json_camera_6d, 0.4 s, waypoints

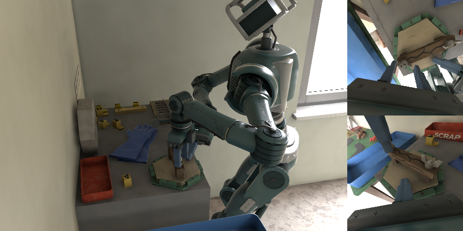R 54 155 1231, -38 82 -42, -88 -20 42, 0. L 26 147 1113, 2 90 43, 44 -39 81, 47. Base. Camera 716, -1 -90 -44
{"right": {"position": [0.054, 0.155, 1.231], "rotation": [-0.264, -0.536, -0.802, -0.885, -0.197, 0.423], "gripper": 0.000}, "left": {"position": [0.026, 0.147, 1.113], "rotation": [-0.900, -0.175, 0.399, 0.436, -0.395, 0.809], "gripper": 0.047}, "base": [0.000, 0.000, 0.000]}

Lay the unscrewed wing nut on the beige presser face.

{"right": {"position": [0.053, 0.160, 1.235], "rotation": [-0.270, -0.523, -0.808, -0.886, -0.194, 0.422], "gripper": 0.000}, "left": {"position": [0.019, 0.147, 1.114], "rotation": [-0.899, -0.176, 0.400, 0.437, -0.395, 0.808], "gripper": 0.047}, "base": [0.000, 0.000, 0.000]}
